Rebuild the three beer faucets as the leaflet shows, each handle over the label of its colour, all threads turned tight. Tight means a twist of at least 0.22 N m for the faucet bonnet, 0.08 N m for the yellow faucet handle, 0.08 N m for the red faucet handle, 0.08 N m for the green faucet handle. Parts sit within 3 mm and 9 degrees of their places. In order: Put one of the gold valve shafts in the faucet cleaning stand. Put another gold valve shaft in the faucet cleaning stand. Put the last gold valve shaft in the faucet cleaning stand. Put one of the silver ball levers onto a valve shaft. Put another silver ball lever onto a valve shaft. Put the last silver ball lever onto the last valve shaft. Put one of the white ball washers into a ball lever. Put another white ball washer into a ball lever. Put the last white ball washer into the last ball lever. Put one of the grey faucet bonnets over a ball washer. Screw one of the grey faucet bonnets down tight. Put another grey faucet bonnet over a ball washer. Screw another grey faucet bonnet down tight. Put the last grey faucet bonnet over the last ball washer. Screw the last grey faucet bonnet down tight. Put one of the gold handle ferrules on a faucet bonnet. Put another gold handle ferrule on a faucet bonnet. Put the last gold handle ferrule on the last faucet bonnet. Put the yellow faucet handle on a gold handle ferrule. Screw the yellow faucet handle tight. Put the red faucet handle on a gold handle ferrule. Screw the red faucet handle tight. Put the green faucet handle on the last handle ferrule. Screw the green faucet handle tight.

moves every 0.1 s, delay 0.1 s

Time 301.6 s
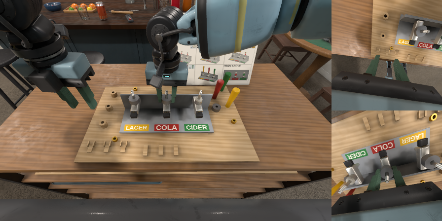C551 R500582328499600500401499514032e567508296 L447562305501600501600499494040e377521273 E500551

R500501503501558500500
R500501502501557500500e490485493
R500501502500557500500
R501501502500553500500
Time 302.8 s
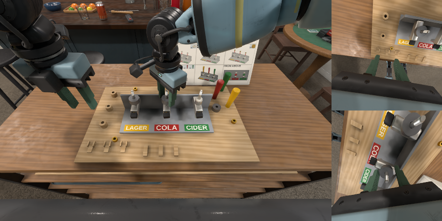C551 R500582328499600500438499578043e565504294 L447562305501600501600499494040e378521273 E500551

R500500500500447500500
R500500500500447500500
R500500500500447500500e504510504
R499500500500447500500
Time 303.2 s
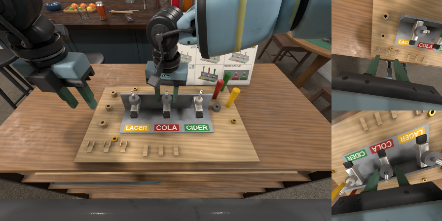C551 R500582329499600500400499499043e568509297 L447562305501600501600499494040e378521273 E500551

R499500500500447500500
R500501500500448500500
R501500500500447500500e504507502
R500500500500451500483
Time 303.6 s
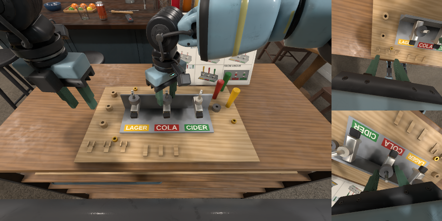C551 R500582329499600500431500427043e570514298 L447562305501600501600499494040e378521273 E500551

R500500500500469500500
hold
hold
R500501501500500500500
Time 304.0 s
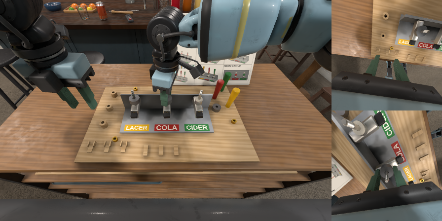C551 R500582328499600500472500404034e571516299 L447563305501600501600499494040e378521273 E500551

hold
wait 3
R500501501500523500500
R500501501500546500500
R500501501500554500500
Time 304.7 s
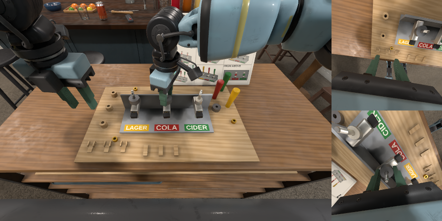C551 R500582329499600500451500413034e570516299 L447562305501600501600499494040e378521273 E500551

R500501500500554500500e496488496
R500501500500554500500
R500501500500554500500
R500501500500553500500
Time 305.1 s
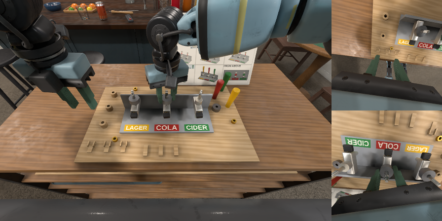C551 R500582329499600500406499467034e569511297 L447562305501600501600499494040e378521273 E500551

R500501500500553500500e493487495
R499501500500554500500
R499501500500554500500
R499501500500554500500
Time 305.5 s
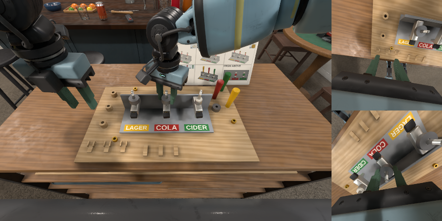C551 R500582329499600500416499555034e566506295 L447562305501600501600499494040e377521273 E500551

R500500501500479500500
hold
hold
R500500500500493500492
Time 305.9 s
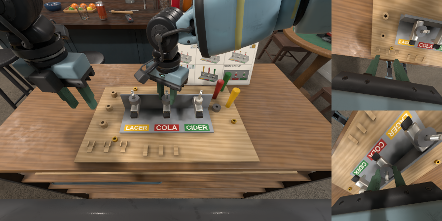C551 R500582328499600500413499549032e566506295 L447562305501600501600499494040e378521273 E500551

hold
R500500500500504500490
R500500500500513500500
R500500500500519500500e495493497
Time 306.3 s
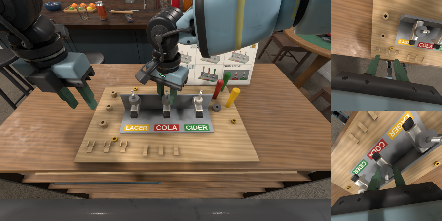C551 R500582328499600500413499550032e567506295 L447562305501600501600499494040e378521273 E500551

R500500501500521500500
R499500501500516500500
R499500501500508500500
hold
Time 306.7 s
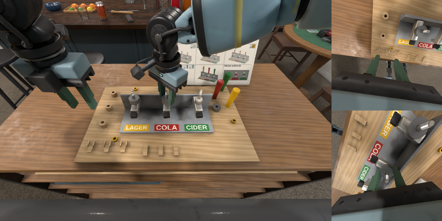C551 R500582329499600500430499571032e565504294 L447562305501600501600499494040e377521273 E500551

hold
R500500500500500500500
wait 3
R499500500500500500517
hold
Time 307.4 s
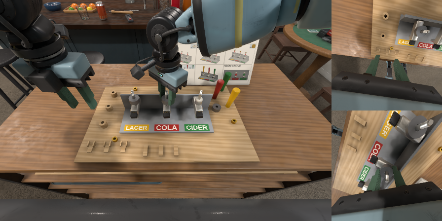C551 R500582328499600500430499572032e565504294 L447562305501600501600499494040e378521273 E500551

hold
hold
hold
R500492500500501500500
R501481501
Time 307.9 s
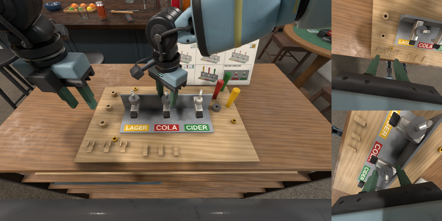C551 R500582328499600500430499572049e565504294 L447562305501600501600499494040e378521273 E500551

R503471501
R505467501500500500503
R519474503500501500500
R537485507500503500500
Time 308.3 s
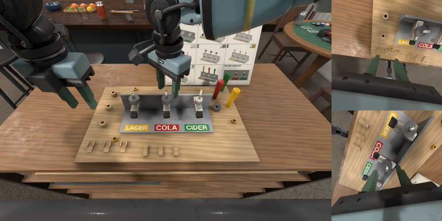C551 R501573329499600500431499572050e567499292 L447562305501600501600499494040e378521273 E500551

R551494509500504500500
R557500510500503500500
R558508510500503500500
R556514510500503500500e543517494
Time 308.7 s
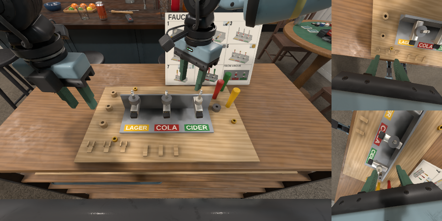C551 R521567333499600501435499576052e583498288 L447562305501600501600499494040e377521273 E500551

R552520510500504500500
R548524509500503500500
R537529506500502499500
R524533504
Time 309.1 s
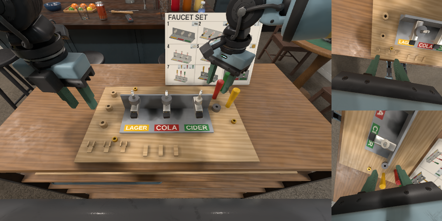C551 R545576337499600501438498579052e600505285 L447562305501600501600499494040e377521273 E500551

R512535503500501500500
R504534501
R500528500
R499519500
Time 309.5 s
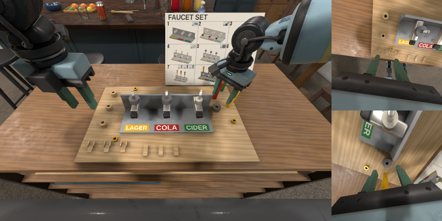C551 R552591338499600501440499580052e605513286 L447563305501600501600499494040e378521273 E500551

R500510500
R500504500
hold
hold
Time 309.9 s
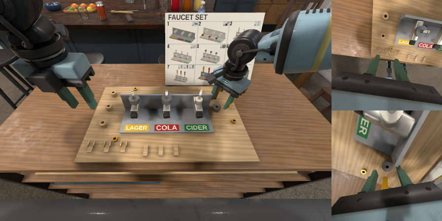C551 R551596338499600501440499580052e604515288 L447562305501600501600499494040e378521273 E500551

hold
R500510501
R500519501
R500522501499500500500
R499518501
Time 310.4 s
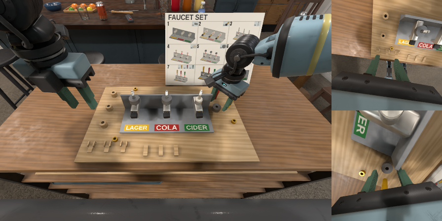C551 R552600338499600501440499580052e604517289 L447563305501600501600499494040e378521273 E500551

R500511500
hold
hold
hold
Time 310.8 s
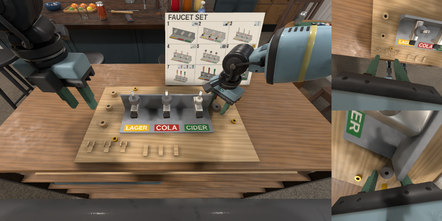C551 R551606338499600500439499580052e603520290 L447562305501600501600499494040e378521273 E500551

hold
R500500500500500500460
R500500500500500500460
R500500500500500500460
R500500500500500500466
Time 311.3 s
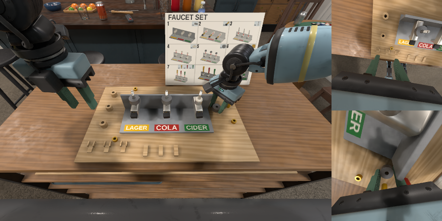C551 R551606338499600500439499580034e603520290 L447562305501600501600499494040e378521273 E500551

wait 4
R500489500
R500477500
R500464500
R500457500
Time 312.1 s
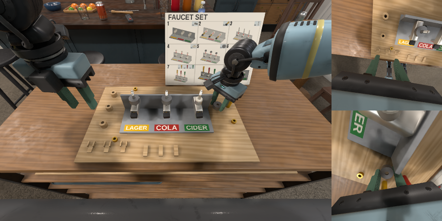C551 R551601338499600500440499580034e604518289 L447562305501600501600499494040e378521273 E500551

R499455500500499499500
R499460500500495499500
R497471499499483500500
R495482498499470500500
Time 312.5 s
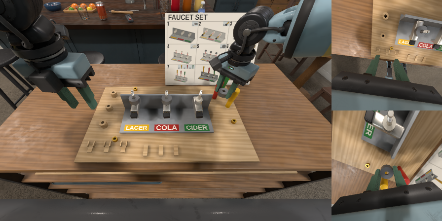C551 R551582339500600501437499577034e605511285 L447562305501600501600499494040e378521273 E500551

R493490497499461500500
R492493497500456500500e497500502
R492494497500454500500
R492494496500453500500
